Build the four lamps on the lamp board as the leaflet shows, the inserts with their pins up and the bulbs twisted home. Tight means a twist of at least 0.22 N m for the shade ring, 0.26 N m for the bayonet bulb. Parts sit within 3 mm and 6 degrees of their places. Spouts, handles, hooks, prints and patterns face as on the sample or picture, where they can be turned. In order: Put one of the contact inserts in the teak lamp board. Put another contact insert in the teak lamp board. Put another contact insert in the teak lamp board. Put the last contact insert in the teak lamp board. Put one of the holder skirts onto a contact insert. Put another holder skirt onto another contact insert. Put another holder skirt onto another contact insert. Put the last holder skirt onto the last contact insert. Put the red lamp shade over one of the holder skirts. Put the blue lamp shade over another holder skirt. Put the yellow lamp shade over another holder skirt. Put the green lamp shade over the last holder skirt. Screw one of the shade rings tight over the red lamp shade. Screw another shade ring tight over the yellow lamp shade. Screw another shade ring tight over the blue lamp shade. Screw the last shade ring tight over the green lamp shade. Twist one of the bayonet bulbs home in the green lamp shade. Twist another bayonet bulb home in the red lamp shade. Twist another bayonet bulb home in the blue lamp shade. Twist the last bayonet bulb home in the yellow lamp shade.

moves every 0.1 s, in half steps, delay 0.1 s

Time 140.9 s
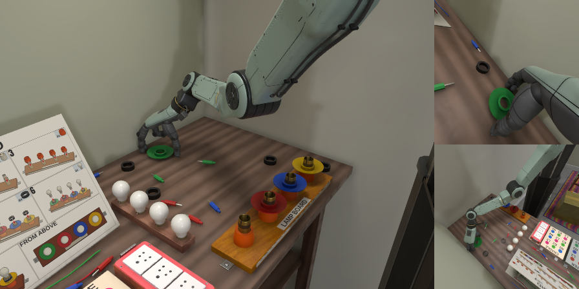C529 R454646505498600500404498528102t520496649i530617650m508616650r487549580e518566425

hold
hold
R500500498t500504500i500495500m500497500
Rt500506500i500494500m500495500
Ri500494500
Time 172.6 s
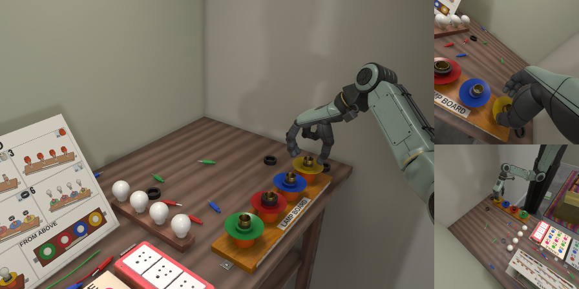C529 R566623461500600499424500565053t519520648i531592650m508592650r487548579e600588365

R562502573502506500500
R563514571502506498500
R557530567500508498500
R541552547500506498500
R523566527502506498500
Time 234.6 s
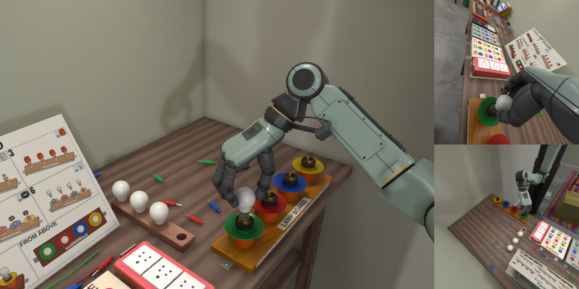C529 R514614401500600500403500476037t520526649i531582650m508583650r487552568e595589353

R500506498
R500506498
R500508500
R500510500
R502512500
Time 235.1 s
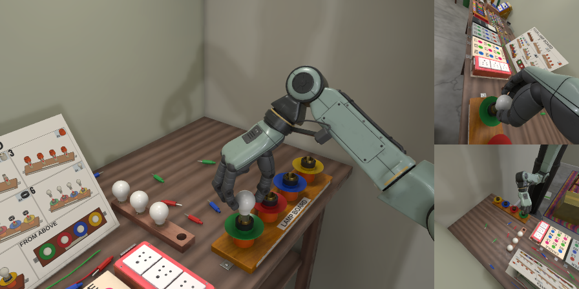C529 R514617400500600500403500476037t520526649i531582650m508583650r487552568e595589352

R500512498
R500510498
R500508500
Rt501515497i499494499
R498500500t501517496i499493498m499493498
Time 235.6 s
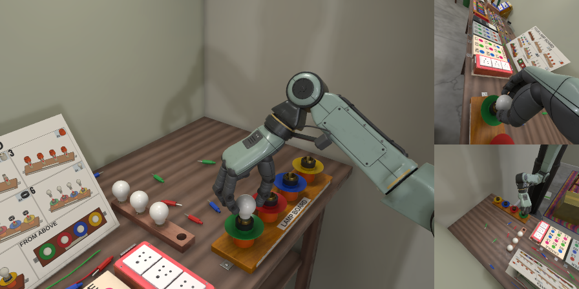C529 R515619400500600500403500476037t520526649i531582650m508582649r487552568e596589351

Rt502518496
hold
Ri499493499m500493498
hold
hold
R498502502500532500500
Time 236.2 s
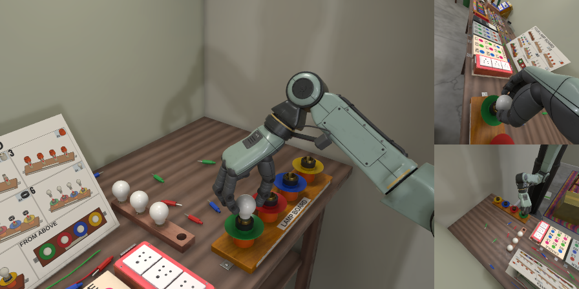C529 R515619400500600500403500476037t520526648i531581650m508582649r487552568e596589351

R498502502500564500500t502526493i498489497m500489496
R500500500500572500500t501528492i498488496m500489496
R500500500500568502500t501529492i498486496m500487496
R500500502502562502500
R500500502502560500500
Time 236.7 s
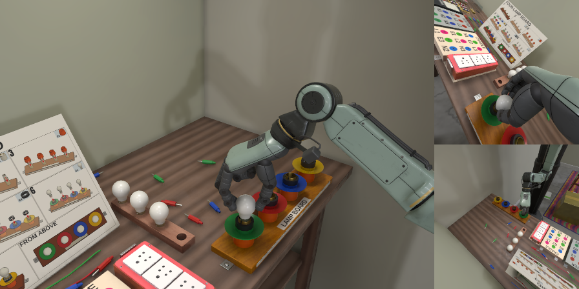C529 R515619400500600499405500531036t519526648i531581649m508582649r487552568e606590341

R500500502502560500500
R500500502502558500500
R500500502500558500500
R500500502500560500500
R500500500500562500500
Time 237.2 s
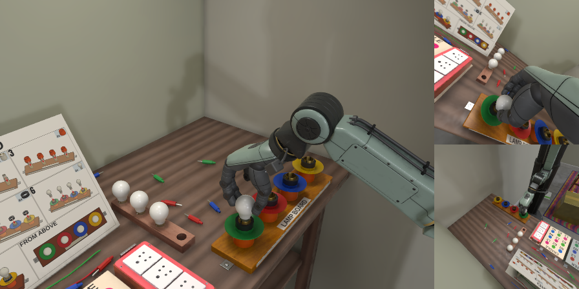C529 R515619400500600500437500577036t519526648i531581649m508582650r487552568e608589341

R502498500500564500500
R502498500500566500500t505526494i498489498m499487496
R502498500500566500500t506522495i498491498m499489496r500500499
R504498500500566500500t507525494i498490497m499487496
R504498500500560500500t508527493i498488497m499486495
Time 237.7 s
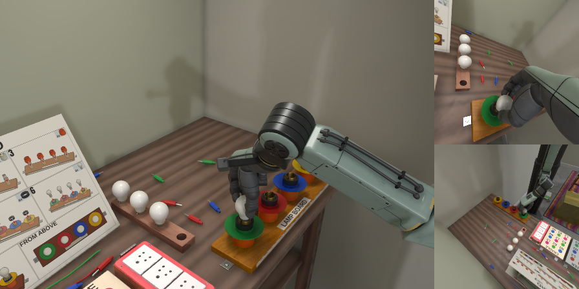C529 R515619401499600500493500600036t515527648i531581650m508583650r487552567e597590346

R502498500498548498500t511529492i498487496m499485494
R500500500498528498500m499486495
Rt514528493m499485495
Rt516528493
hold
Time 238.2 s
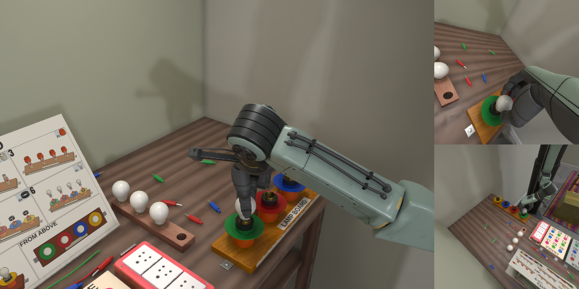C529 R515619401500600500521500598034t512528648i532580649m508583650r487552567e591589348

Rt513521495i497491498m500489496
R502500500t504507499i499497499m500496499
R502498500t499500500i500501500m500501500
Rt500499500
Rm500501500
Rt500499500i500501500m500501500
